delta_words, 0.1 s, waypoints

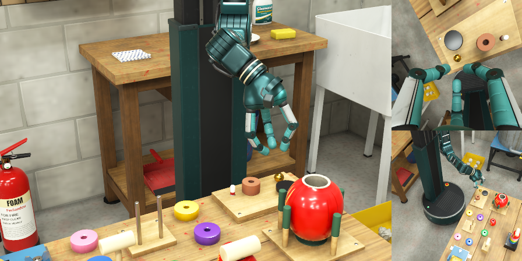R 162 508 1024, 20 96 -18, -84 26 47, 29, tips 0 -23 152, 20 11 152, -20 11 152. Base. Camera 604, -1 42 91, 100 2 0

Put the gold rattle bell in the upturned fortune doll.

R right 10 down 25 near 17 tipaway 8 ccw 13 tipleft 12 close 1t500500500i501500500m499500500 B500500500
